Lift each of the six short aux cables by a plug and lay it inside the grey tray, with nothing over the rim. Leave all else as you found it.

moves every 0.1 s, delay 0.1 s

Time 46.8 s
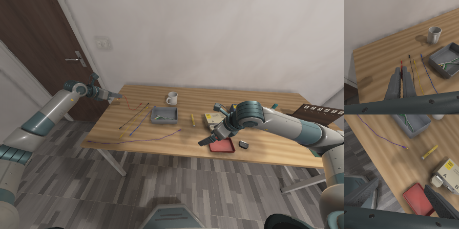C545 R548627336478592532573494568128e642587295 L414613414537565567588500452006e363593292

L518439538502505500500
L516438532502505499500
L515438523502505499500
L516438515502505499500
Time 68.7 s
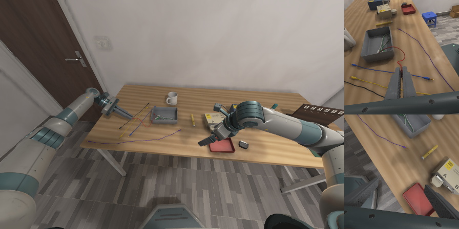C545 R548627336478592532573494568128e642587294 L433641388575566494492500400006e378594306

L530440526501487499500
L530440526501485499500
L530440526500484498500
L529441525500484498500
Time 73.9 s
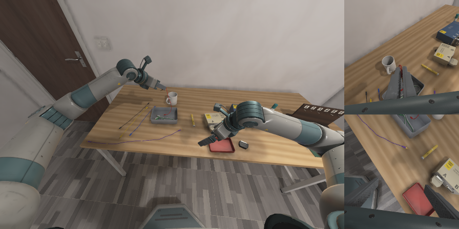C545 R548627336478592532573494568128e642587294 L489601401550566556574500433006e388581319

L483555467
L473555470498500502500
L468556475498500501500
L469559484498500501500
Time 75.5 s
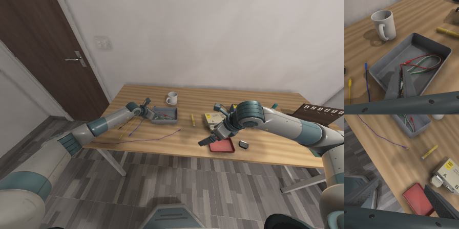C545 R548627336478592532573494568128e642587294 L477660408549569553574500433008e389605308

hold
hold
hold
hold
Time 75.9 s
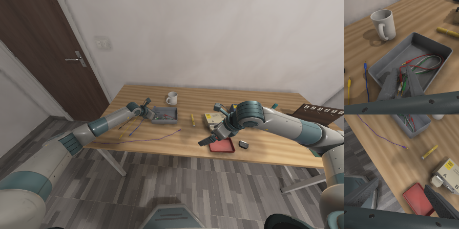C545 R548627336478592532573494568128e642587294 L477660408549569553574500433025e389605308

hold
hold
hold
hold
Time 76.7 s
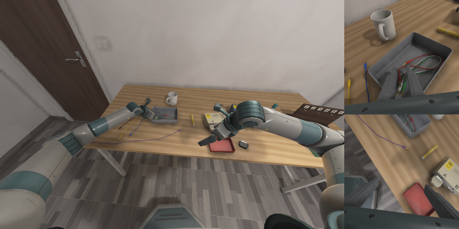C545 R548627336478592532573494568128e642587294 L477660408549569553574500433025e389605308

hold
hold
hold
hold
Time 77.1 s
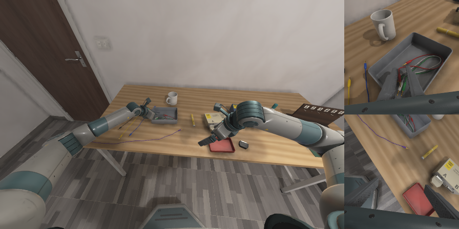C545 R548627336478592532573494568128e642587294 L477660408549569553574500433025e389605308

hold
hold
hold
hold
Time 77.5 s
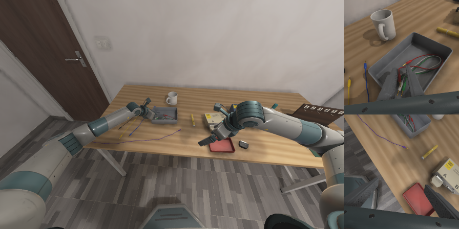C545 R548627336478592532573494568128e642587294 L477660408549569553574500433025e389605308

hold
hold
hold
hold
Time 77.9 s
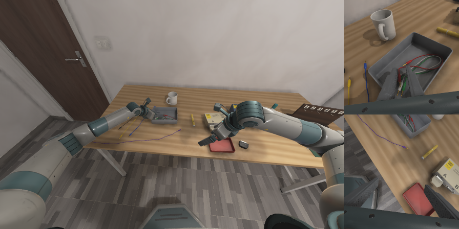C545 R548627336478592532573494568128e642587294 L477660408549569553574500433025e389605308

hold
hold
L499497499
L495491495
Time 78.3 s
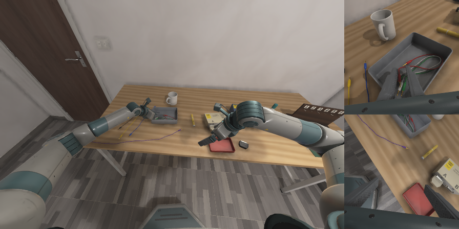C545 R548627336478592532573494568128e642587294 L477660408549569553574500433025e389605308

L490483489
L481471480e473485491
L474462473
L465462470
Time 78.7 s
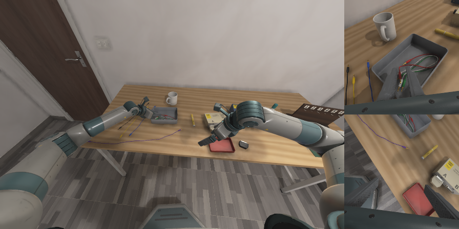C545 R548627336478592532573494568128e642587294 L473653404548569553574500433025e382602305

L459468469500499500500
L451479471500498500500
L444488472501496500500
L438494473501496499500
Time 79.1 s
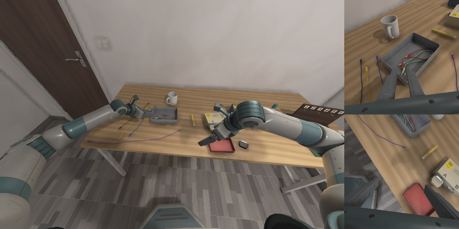C545 R548627336478592532573494568128e642587294 L459645395547569555576500434025e368597296

L435498472501495499500
L433498472501495499500e458481454
L433499471501495499500
L432500472501495499500
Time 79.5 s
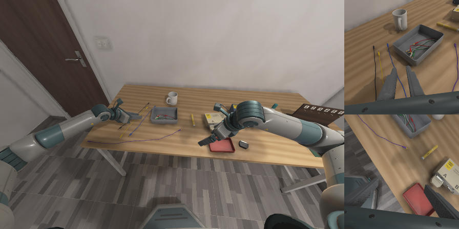C545 R548627336478592532573494568128e642587295 L438645387545568558579500439025e355592281

L432503472500495499500
L433508473500495500500
L435514473501496500500
L439519475501496500500
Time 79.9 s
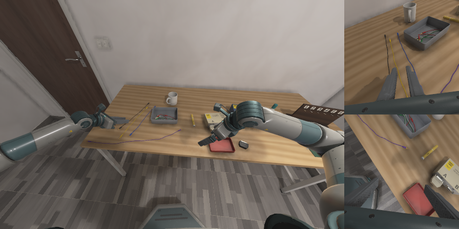C545 R548627336478592532573494568128e642587295 L417647379542567561582500443025e345586266

L444521477501496499500
L456517481
L468512486500497500500
L481506492
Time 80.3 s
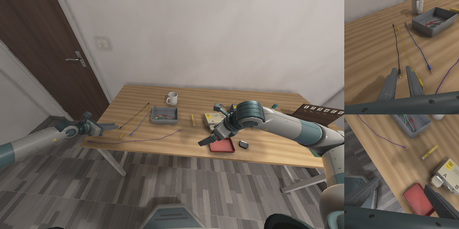C545 R548627336478592532573494568128e642587295 L403652373541566563584500446025e341582258

hold
hold
hold
hold
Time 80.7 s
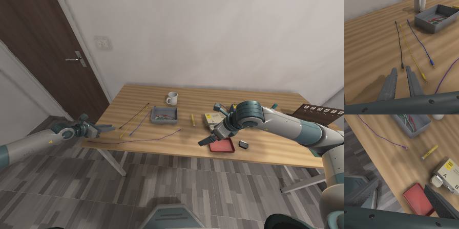C545 R548627336478592532573494568128e642587295 L400654372540567563585500447025e340581255

L505500505501501500500e502500508
L509502511501502499500e506506515
L514509519501504499500
L516517524501505499500
L516524523501505500500
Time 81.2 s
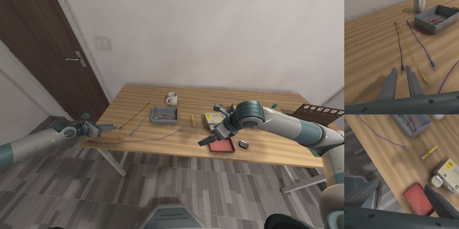C545 R548627336478592532573494568128e642587295 L402655376542566563583500445025e342584261

L515526520501504500500
L511521515
L508515510
L504508505
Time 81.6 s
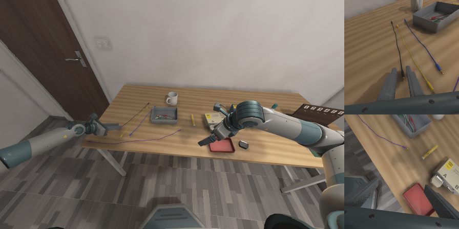C545 R548627336478592532573494568128e642587295 L406663381545565561581500441025e346589266

hold
hold
L500500499500500500475
hold
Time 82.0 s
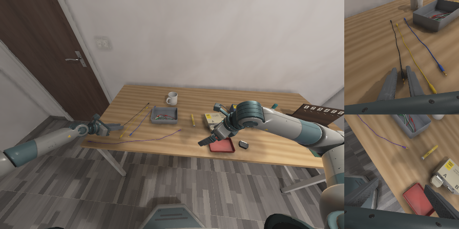C545 R548627336478592532573494568128e642587295 L407665383545565561581500441025e347591267

hold
hold
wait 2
L503493503
L506485508
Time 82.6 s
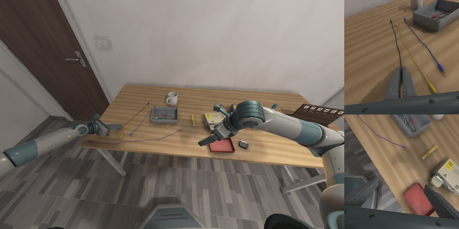C545 R548627336478592532573494568128e642587295 L407665383545565561581500441006e347591267

L511471518
L516458527
L522449536
L526446542
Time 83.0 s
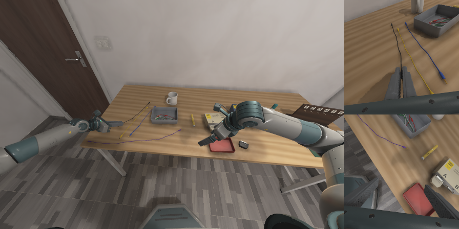C545 R548627336478592532573494568128e642587295 L410657388545565561581500441006e349589273

L528445546
L529445547501501500500e522488546
L529444548
L529445548501501500500
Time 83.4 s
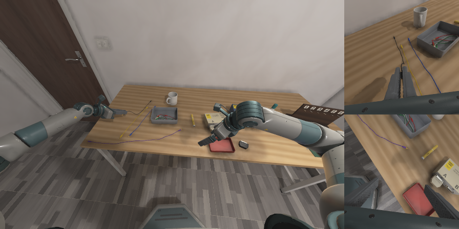C545 R548627336478592532573494568128e642587295 L419640403545565561580500441006e355586286

L529445548501501500500
L530445548
L529444548501501500500
L529443547501501499500
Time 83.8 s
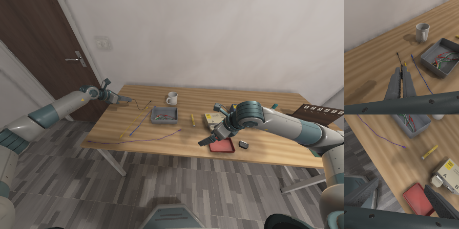C545 R548627336478592532573494568128e642587294 L426626416546565561580500439006e362582297

L527442545501501499500
L526441541502502499500
L523439536
L520438530
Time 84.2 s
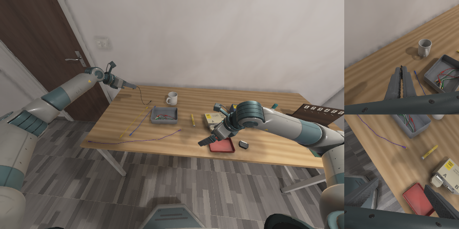C545 R548627336478592532573494568128e642587294 L435608431548564560579499438006e373575310

L517437522502501500500
L515438512
L513441501501502499500
L513445490501502499500
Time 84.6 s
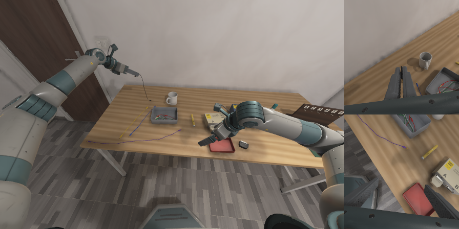C545 R548627336478592532573494568128e642587294 L441587439549563561578500437006e382563319

L514451480501502499500
L516457471
L518465466501502499500
L520472462
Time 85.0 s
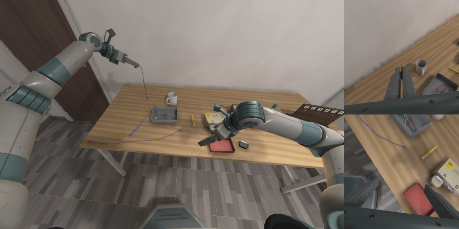C545 R548627336478592532573494568128e642587294 L446572434550562560577500436006e379557318

L521481461500502499500
L522487460499502500500
L522493460499502500500
L522496460
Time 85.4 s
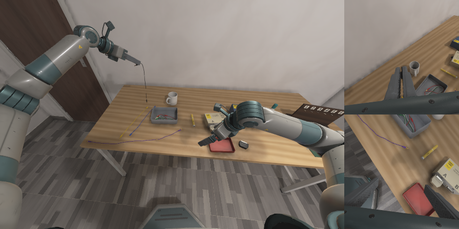C545 R548627336478592532573494568128e642587294 L452566422552561560576500435006e374555314

L521498462500502500500
L520499464e490498492
L516499469e493499494
L513499474e495497496
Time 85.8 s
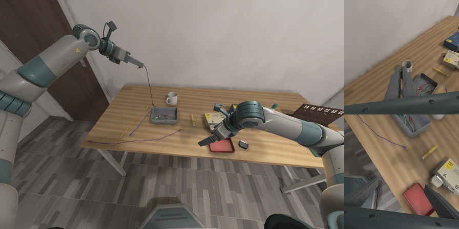C545 R548627336478592532573494568128e642587294 L459565411552561559575501434006e371555311

L510499481
L507500487
hold
hold
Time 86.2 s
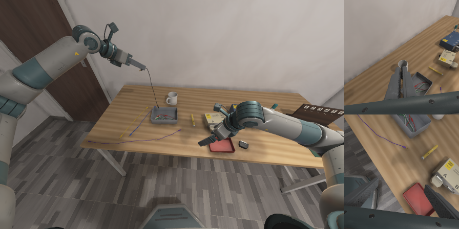C545 R548627336478592532573494568128e642587294 L462566406553561559574500433006e369555311

L500499497
hold
hold
hold
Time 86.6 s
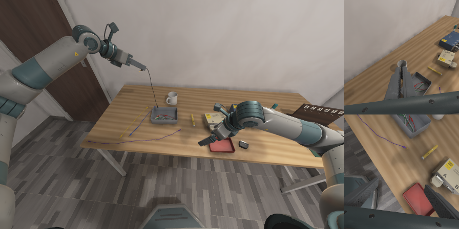C545 R548627336478592532573494568128e642587294 L462566405553562559574500433006e369555310

hold
hold
hold
hold
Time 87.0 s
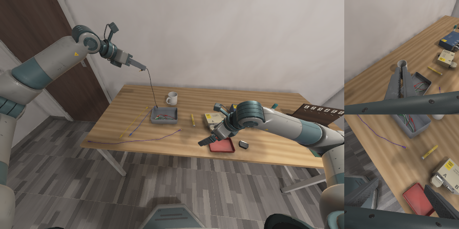C545 R548627336478592532573494568128e642587294 L462566405553562559574500433006e369555310

hold
hold
hold
hold
